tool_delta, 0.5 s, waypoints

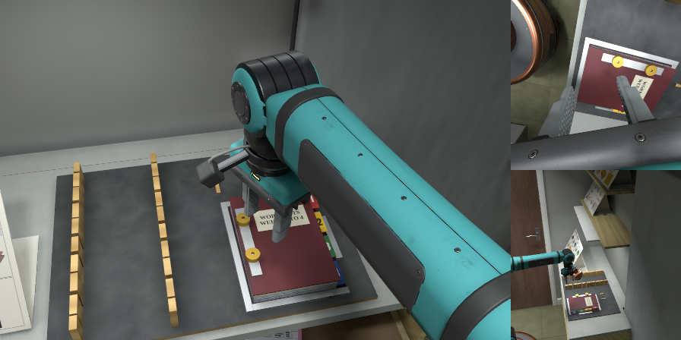R 39 559 455, 0 100 0, -65 0 76, 50. Base. Camera 1572, 3 71 70, 100 -5 0

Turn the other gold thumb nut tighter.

done
